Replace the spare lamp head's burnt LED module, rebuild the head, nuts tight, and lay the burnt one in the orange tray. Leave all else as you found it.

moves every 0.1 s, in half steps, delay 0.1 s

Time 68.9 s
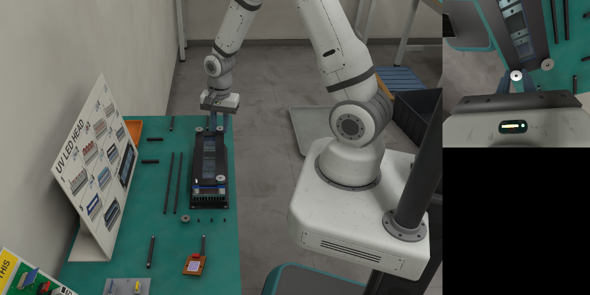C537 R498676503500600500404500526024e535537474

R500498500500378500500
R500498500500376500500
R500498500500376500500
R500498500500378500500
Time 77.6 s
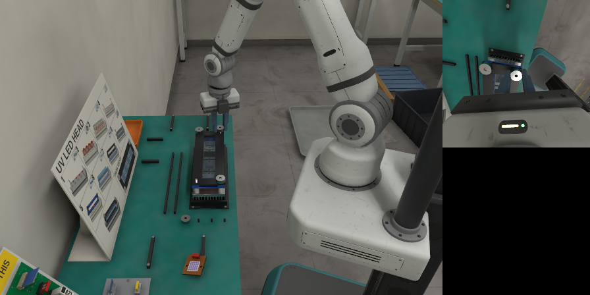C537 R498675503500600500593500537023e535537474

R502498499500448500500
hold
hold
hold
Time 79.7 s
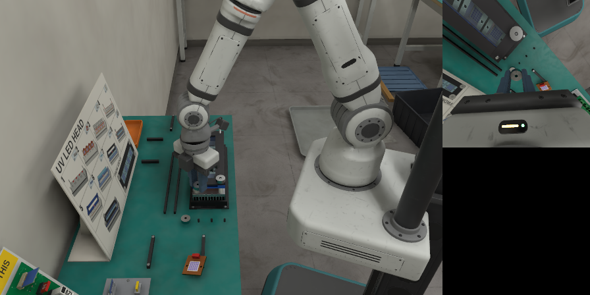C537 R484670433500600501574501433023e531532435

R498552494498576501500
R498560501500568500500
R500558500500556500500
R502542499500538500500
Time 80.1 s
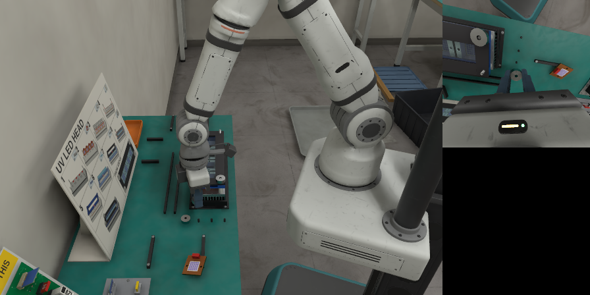C537 R483680429500600500521500402023e522537433

R500526500500524500500
hold
R500504500501504502500
hold
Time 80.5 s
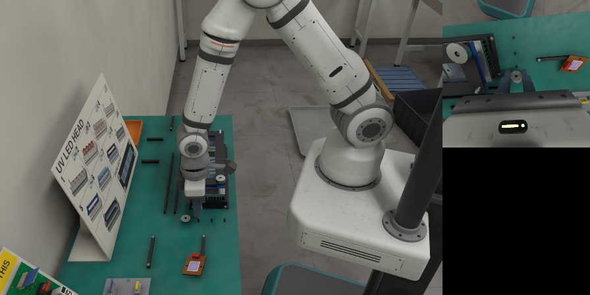C537 R483687428500600500501500400023e516542432

R500500500500500500500
R500498500
hold
hold
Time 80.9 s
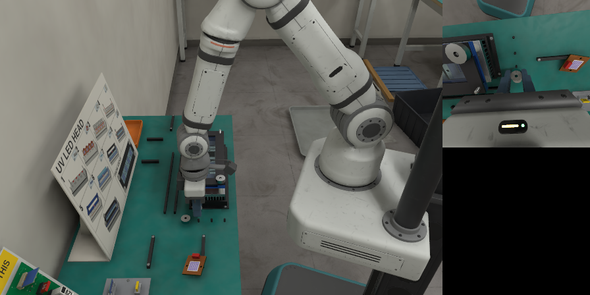C537 R483687428500600500500500400023e516542432

hold
R501512502
R501526502
R500536500
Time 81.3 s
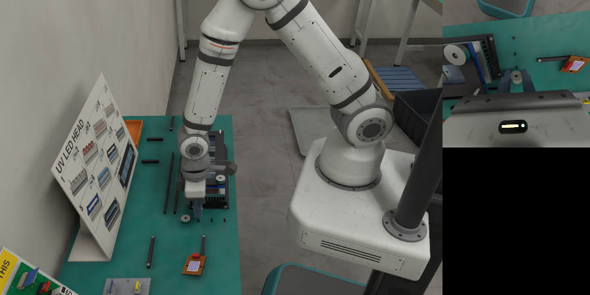C537 R483688429500600500500500400023e515542432

R500538500
R500534500
R500524500
R500512500
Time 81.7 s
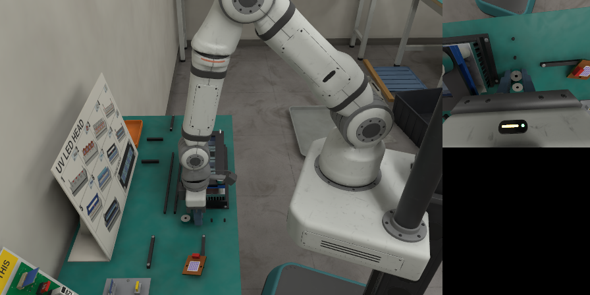C537 R483696429500600501500501400023e509548432

hold
hold
R500500500500500500515
hold
R500498500
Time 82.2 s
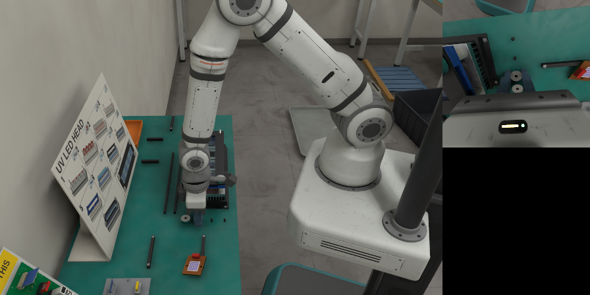C537 R483697429500600500500500400023e508549431

R500494500
R500484500
R500470500
R500442500
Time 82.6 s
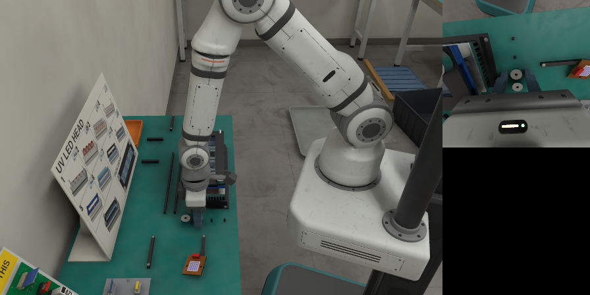C537 R483694429500600500500500400038e509548432

R500418500500502500500
R503406500500514500500
R503410500500530500500
R503432503500558500500
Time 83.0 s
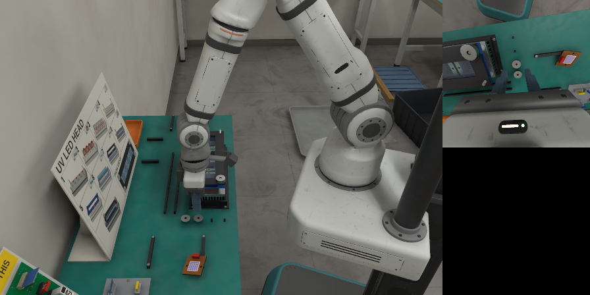C537 R483677429500600500493500400038e522537433

R505458506500584500500
R510480512500600500500
R516494518500608500500
R522500526500610500500
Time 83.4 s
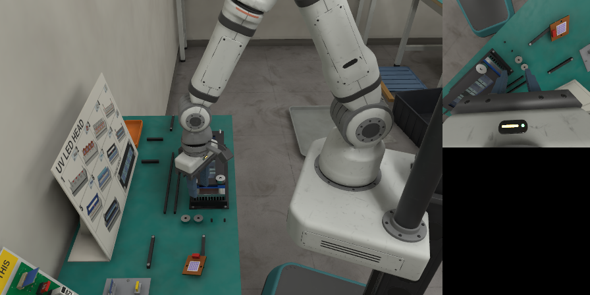C537 R484670430499600500444500417038e532531434

R526500530500610500500
R531500536500610500500
R535500541500612500500
R534500539500612500500
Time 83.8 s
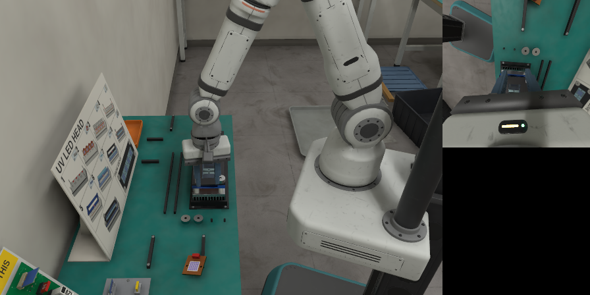C537 R491670437500600500400500493038e535530438

R530500535500610500500
R525500529501610502500
R521500521502610499500
R515506514502604499500
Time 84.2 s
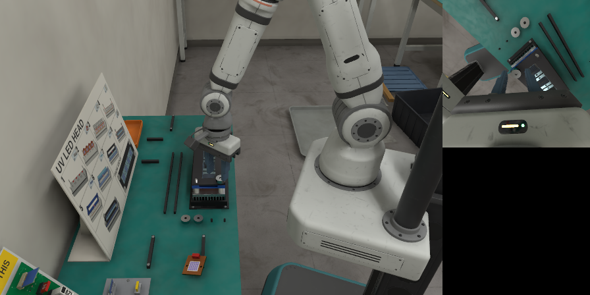C537 R497670444499600500426500568038e538528441

R508516509500596500500
R504526505500572500500
R501530502500546500500
R499524498501522502500
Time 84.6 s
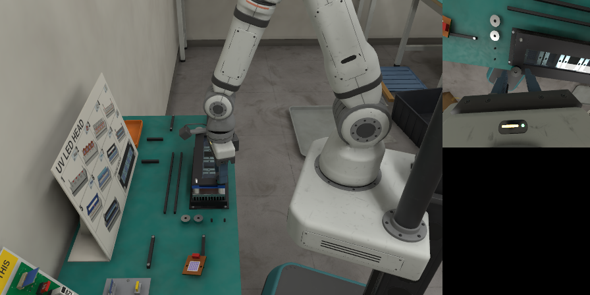C537 R498674446500600500479500598038e536529443

R500516500
R500508500
hold
hold
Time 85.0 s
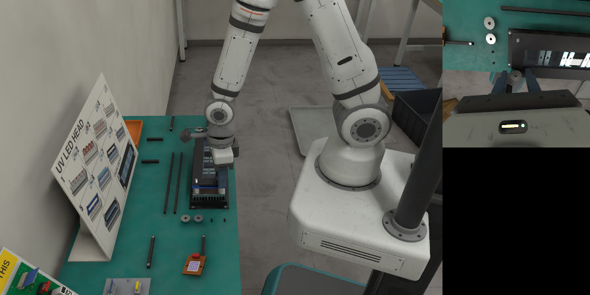C537 R498677446499600500485500599038e532531443

R500500500
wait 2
R500500500500484500462
R499500498500462500500
R499500498499426498500
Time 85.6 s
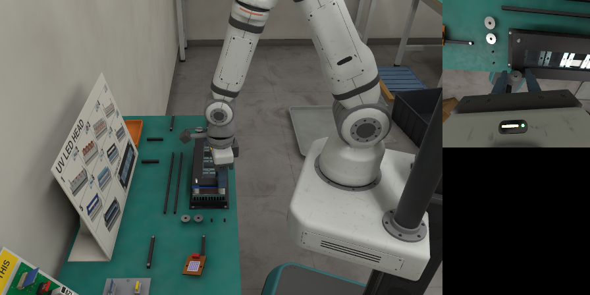C537 R498677446499600500484500599038e531531443

R500498500499396498500
R500498500500380500500
R500498500500376500500
R500498500500376500500
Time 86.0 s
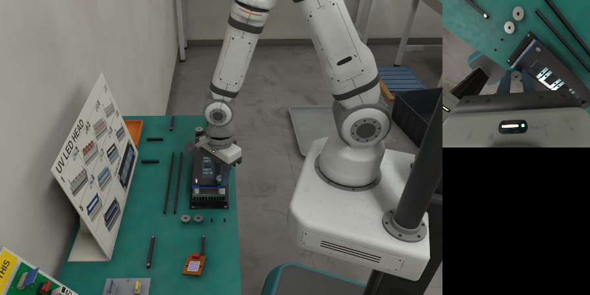C537 R498677446500600500423500564023e531532443

R500498500500378500500
R500498500500378500500
R500498500500378500500
R500498500500376500500
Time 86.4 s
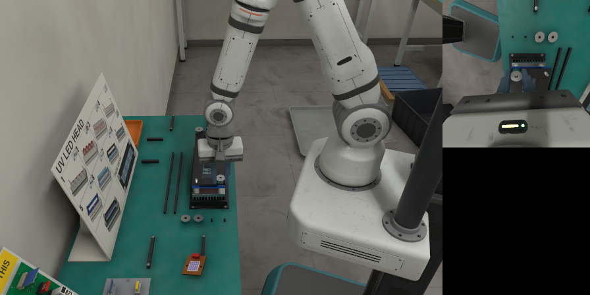C537 R498677446500600500402500480023e531532443

R500498500499376498500
R500498500499378498500
R500498500500378500500
R500498500500378500500
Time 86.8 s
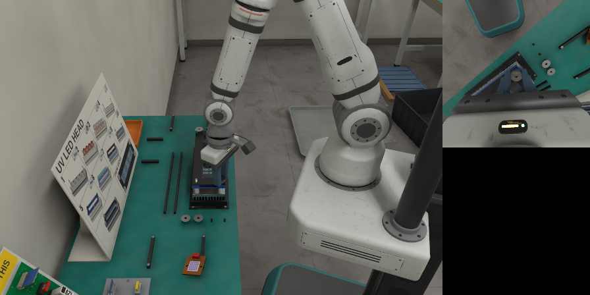C537 R498677446500600500455500411023e531532443

R500498500500378500500
R500498500500376500500
R500498500500376500500
R500498500500378500500
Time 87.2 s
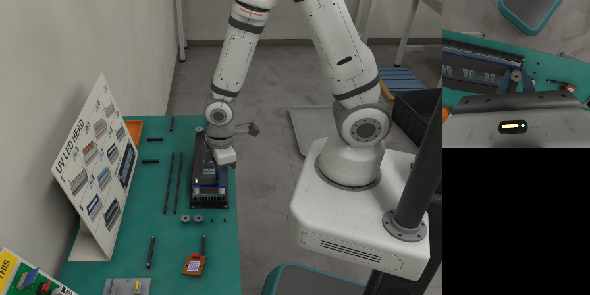C537 R498677446500600500541500409023e531531443

R500498500500378500500
R500498500500378500500
R500498500502376499500
R500498500502376499500
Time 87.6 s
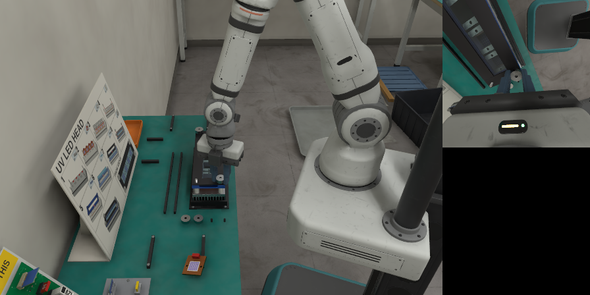C537 R498677446499600500597501475023e531531443

R500498500500378500500
R500498500499378498500
R500498500499380498500
R500498500500394500500
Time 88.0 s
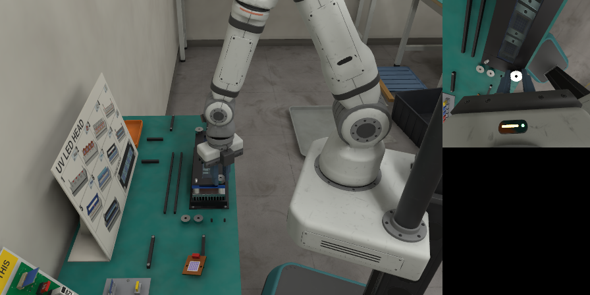C537 R498677446499600500580500560023e531531443

R500498500500414500500
R500498500500450500500
R500498500500480500500
hold
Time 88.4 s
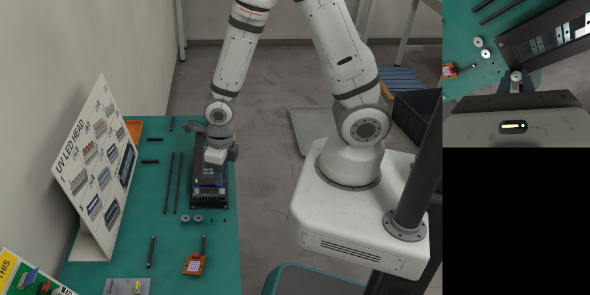C537 R498677446500600500531500595023e531531443

hold
hold
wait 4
R500498500500518500510
R500498500500540500509
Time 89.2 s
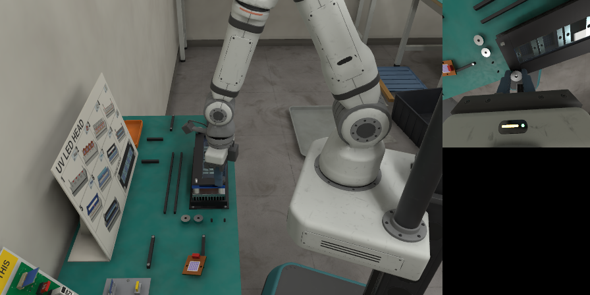C537 R498677446500600500529500596023e531531443

R500498500500574500500
R500498500500604500500
R500500500500618500500
R500500500500622500500
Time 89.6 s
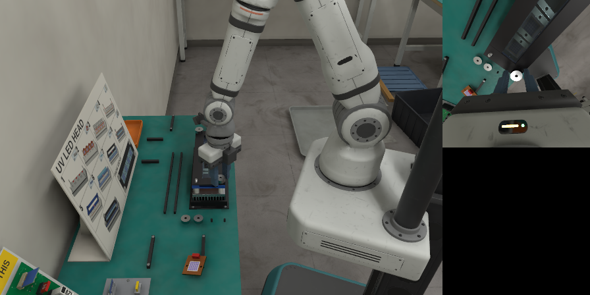C537 R498676446499600500579500562032e532531443

R503500500500624500500
R503500500502624499500
R500500500502622499500
R499500498500622500500
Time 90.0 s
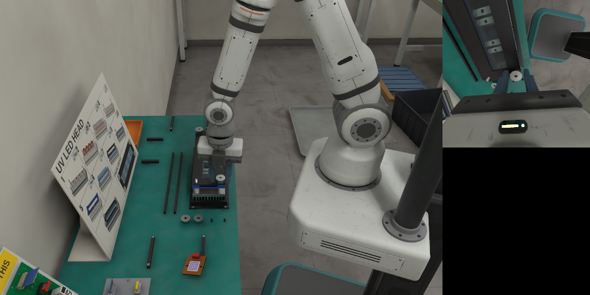C537 R498676446500600501597500477032e532531443

R500498500500622500500
R501498502500622500500
R500500500501622502500
R500500500501624502500
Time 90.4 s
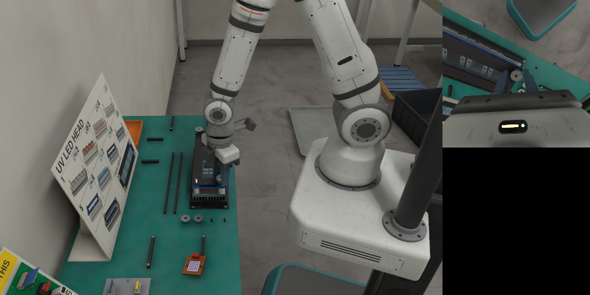C537 R498676446500600500543500410032e532531443

R500500500500624500500
R500500500500622500500
R500500500500622500500
R500500500500622500500
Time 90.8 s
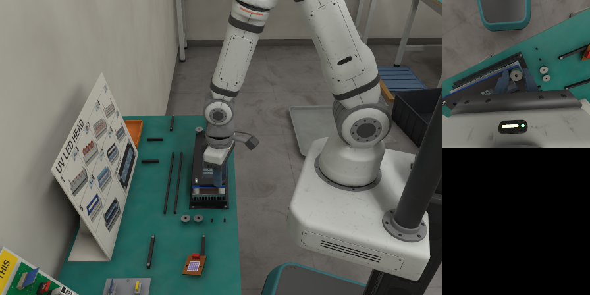C537 R498676446500600501456501410032e532531443

R500498500500622500500
R500500500500622500500
R500500500501624502500
R500500500501624502500
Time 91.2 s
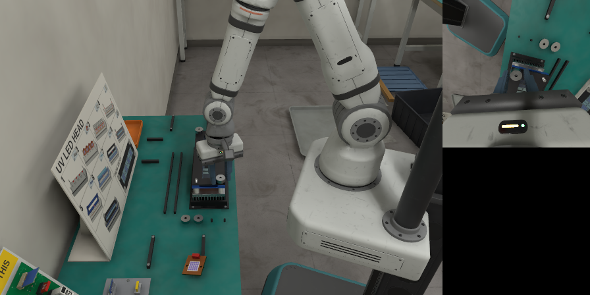C537 R498676446500600500402500478032e532531443

R500498500500622500500
R500500500500620500500
R500500500501606502500
R502500499501586502500
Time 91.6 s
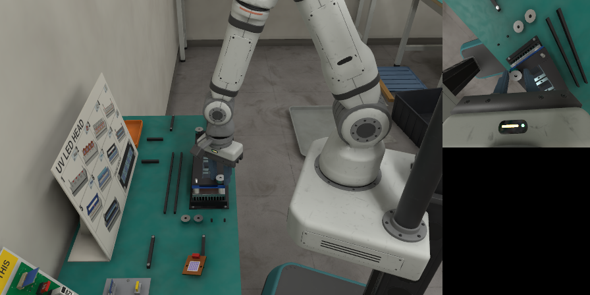C537 R498676446500600500421500561032e532531443

R502498499500550500500
hold
R498500501500502500500
hold
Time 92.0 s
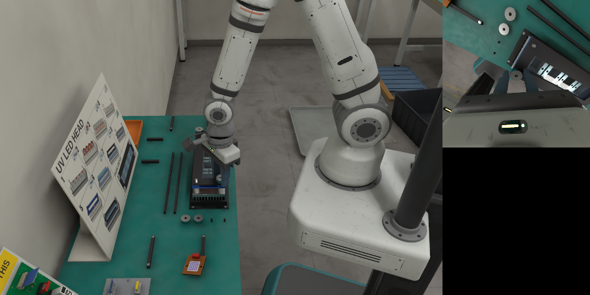C537 R498676446500600500443500582032e532531443

R500500500500498500468
R500500500500484500500
R500500500500462500500
R500500500500426500500
R502500499500396500500
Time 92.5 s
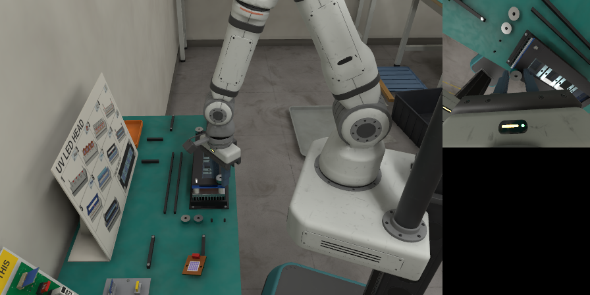C537 R498676446500600500433500574032e532531443

R502498499500382500500
R500498500499378498500
R500498500499376498500
R500498500499376498500
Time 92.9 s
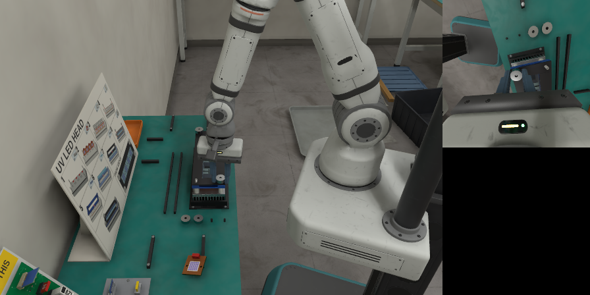C537 R498676446500600500400500502024e532531443

R500498500500378500500
R500498500500378500500
R500498500500378500500
R500498500500376500500
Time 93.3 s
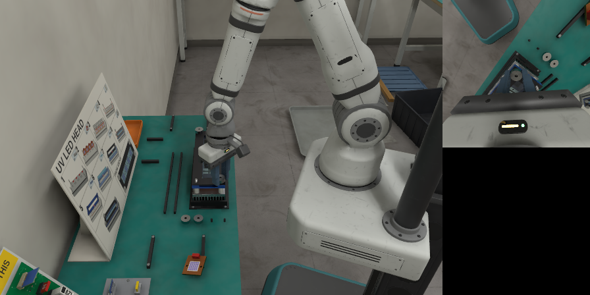C537 R498676446500600500436500423024e532531443

R500498500499376498500
R500498500499378498500
R500498500500378500500
R500498500500378500500
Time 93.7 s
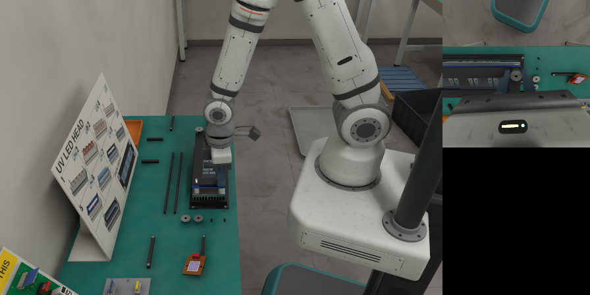C537 R498676446500600500509500400024e532531443

R500498500500378500500
R500498500500376500500
R500498500500376500500
R500498500500376500500
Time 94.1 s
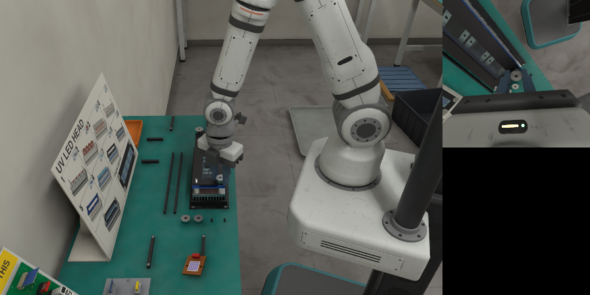C537 R498676446500600500589500454024e532531443

R500498500500378500500
R500498500499378498500
R500498500499378498500
R500498500500380500500
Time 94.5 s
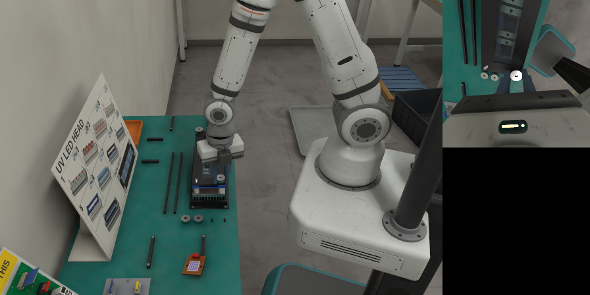C537 R498676446500600500591500541024e532531443

R500498500500394500500
R500498500500414500500
R500498500500448500500
hold
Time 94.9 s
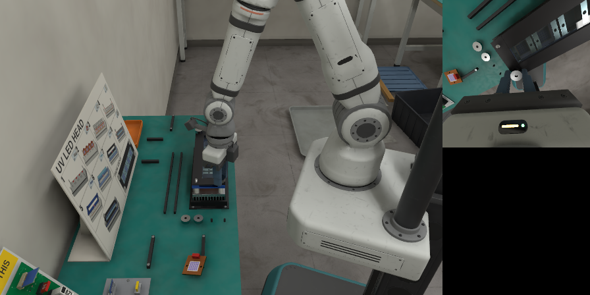C537 R498676446500600500543500590024e532531443

hold
hold
R500498500500518500510
R500498500500540500508
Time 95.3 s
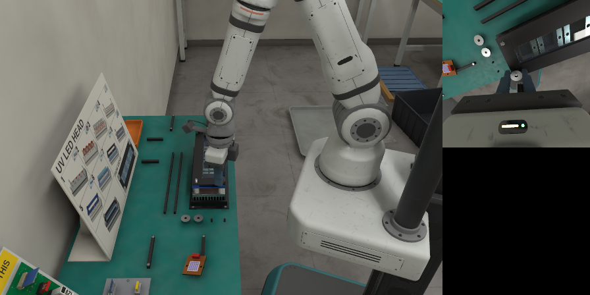C537 R498676446500600500529500596024e532531443

R500498500500574500500
R500498500500604500500
R500500500500618500500
R500500500500622500500
